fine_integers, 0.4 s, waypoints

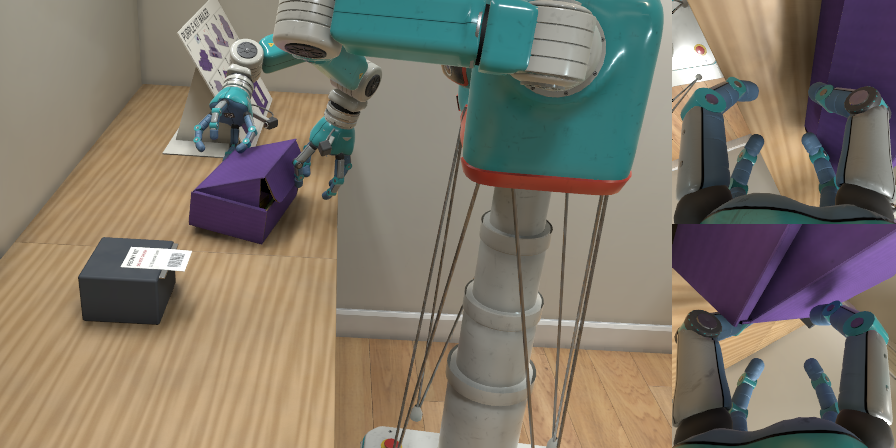R 557 -67 901, 3 84 -55, 16 54 83, 63, tips 0 -39 123, 38 0 123, 0 38 123, -37 0 123. L 368 -26 866, 28 -3 -96, 74 65 20, 61, tips 0 37 123, 38 0 123, 0 -38 123, -34 0 123. Base. Camera 210 1267 1433, 8 -89 -45, -99 -12 6
55714,-6654,90055,-2391,-27148,-14683,6297,0,-3856,12307,3795,0,12296,0,3781,12278,-3750,0,12278,36787,-2650,86590,12126,26001,1363,6125,0,3685,12309,3769,0,12331,0,-3780,12303,-3427,0,12267,0,0,0

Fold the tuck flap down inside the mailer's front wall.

55540,-6502,90031,-2451,-27083,-14664,6194,0,-3811,12340,3792,0,12302,0,3787,12310,-3781,0,12279,40290,-2949,87493,12030,25703,1448,6344,0,3954,12310,3801,0,12336,0,-3781,12295,-4523,0,12414,-2,-2,2
